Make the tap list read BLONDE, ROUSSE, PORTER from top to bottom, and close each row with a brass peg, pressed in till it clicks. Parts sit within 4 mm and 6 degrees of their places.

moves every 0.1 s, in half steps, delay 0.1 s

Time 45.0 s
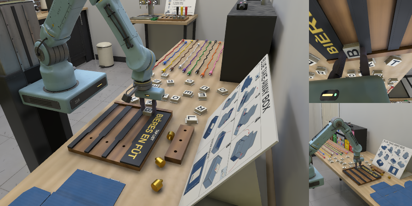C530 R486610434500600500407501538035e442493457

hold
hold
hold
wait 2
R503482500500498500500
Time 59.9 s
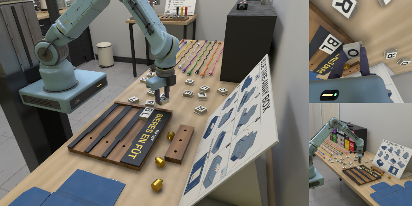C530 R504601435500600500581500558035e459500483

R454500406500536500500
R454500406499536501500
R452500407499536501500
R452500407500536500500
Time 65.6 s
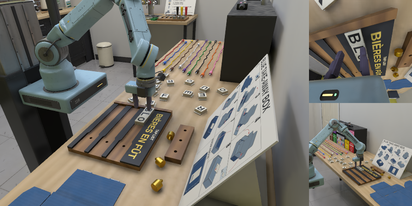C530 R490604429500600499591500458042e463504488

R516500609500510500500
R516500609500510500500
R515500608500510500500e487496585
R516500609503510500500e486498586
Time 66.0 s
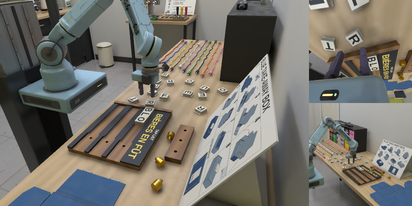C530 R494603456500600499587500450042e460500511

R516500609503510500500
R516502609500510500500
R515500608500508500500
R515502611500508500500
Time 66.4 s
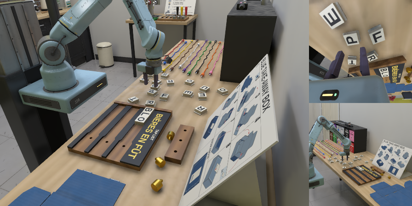C530 R497603477500600499583500445042e457500525

R515506608500510500500
R515510602501510501500
R511514581503508500500
R509518555501504499500
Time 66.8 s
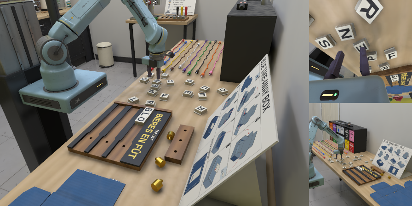C530 R501605502500600500579500438042e451503543

R505516528500502500500
R503512511
hold
hold
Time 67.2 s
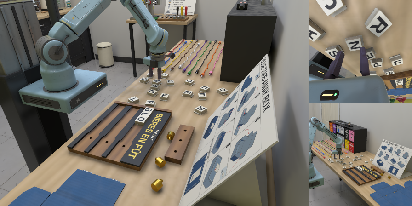C530 R501608506500600500578500437042e451505546

hold
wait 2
R507514499
R513526499
R510528499
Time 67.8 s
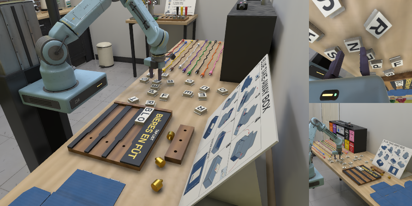C530 R503611505499600500578500437042e453508545

R503520500
R500510500
hold
R500500500
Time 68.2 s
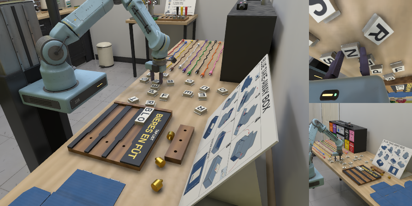C530 R503614505500600500578500438042e454510545

R500500500500502500460
R500500500500502500460
R500500500500500500460
hold
hold
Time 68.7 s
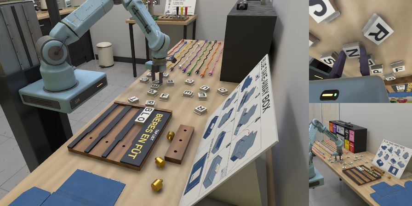C530 R503614505500600500578500437035e454510546

hold
hold
hold
R499480499
R499458493e482476498
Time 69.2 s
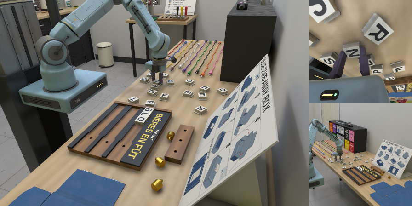C530 R503614505500600500578500437035e454510545

R489446463500496500500e483466480
R483450430500494500500
R478466405500494500500
R474484398500494500500
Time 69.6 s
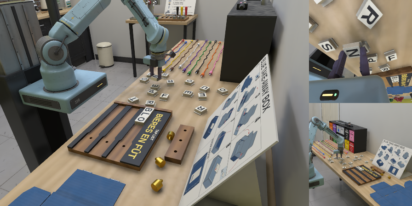C530 R500602495500600500580500439035e452501537

R474494395500494500500
R472498393500494500500
R474500395500494500500
R474500392500494500500
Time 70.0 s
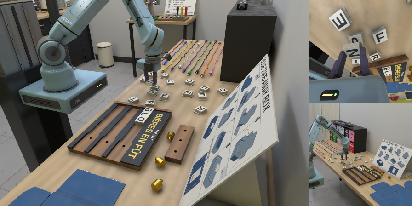C530 R495601474500600500582500443035e455498524

R474500395500494500500e518502427
R474500395499494499500
R474500395499494499500
R475500393500494500500
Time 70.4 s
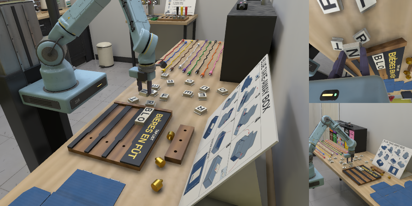C530 R488601448500600500585500447035e459498503

R475500393499494501500
R472500393499494501500
R472500393500496500500
R475500396500496500500
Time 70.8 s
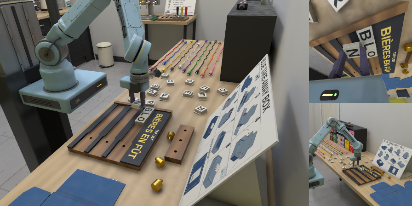C530 R482601425500600500587500451035e460501484

R474500395500494500500
R472498393499494499500e496526421
R474498395499494499500
R475500396500494500500
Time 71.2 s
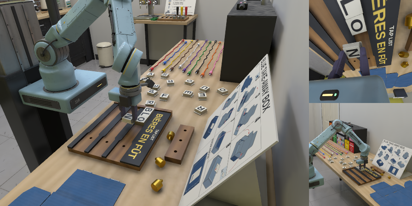C530 R477601404500600500589500455035e460505471

R474500392500494500500
R474502392499494499500
R474506398499494499500
R475512402500494500500
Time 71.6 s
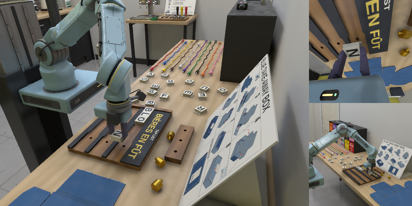C530 R471601381500600500591500459035e456512452

R482520423500496500500
R487526449499496499500
R495520474
R497512491
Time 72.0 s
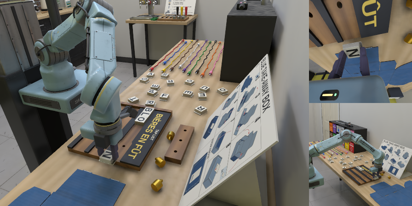C530 R466605364500600500593500462035e452522438

hold
R500500500
hold
hold
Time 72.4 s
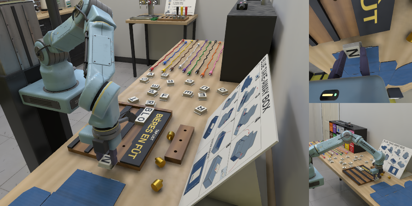C530 R466607363500600500593500463035e452523437

hold
R500506506499500501500
R503512511
R509510524499502501500
R515508538
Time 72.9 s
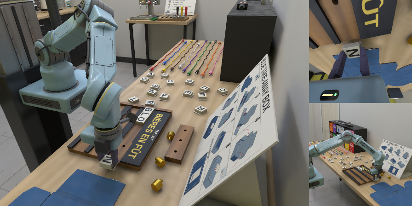C530 R466609364500600499593500462035e452523438

R523506558e527484546
R528508573
R534506584
R536504590
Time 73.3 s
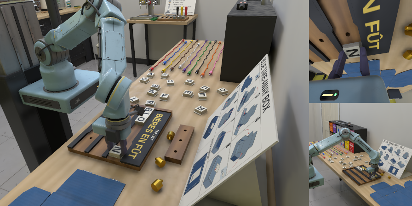C530 R473610380499600499593500462035e459518451

R538504591
R538504591
R534504587
R531504576
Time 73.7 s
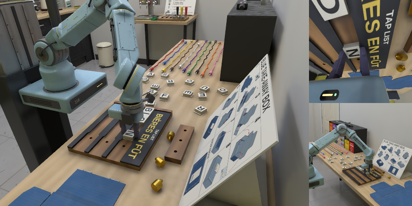C530 R480610397499600499592500462035e462513462

R522504551
R514504529
R505502511
R501502504501500499510
